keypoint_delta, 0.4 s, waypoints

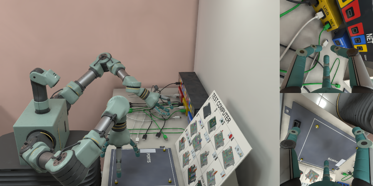R -81 722 960, 0 100 0, -2 0 100, 142, tips 0 -82 147, 71 41 147, -71 41 147. L 155 754 1448, 81 59 -1, 59 -81 -1, 27, tips 0 22 146, 19 -11 147, -19 -11 147. Base. Camera 805, 0 41 91, 100 0 0

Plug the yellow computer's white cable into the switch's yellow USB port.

R500500500 L527512498497503505502496504t500499500i500500500m501500500 B500500500
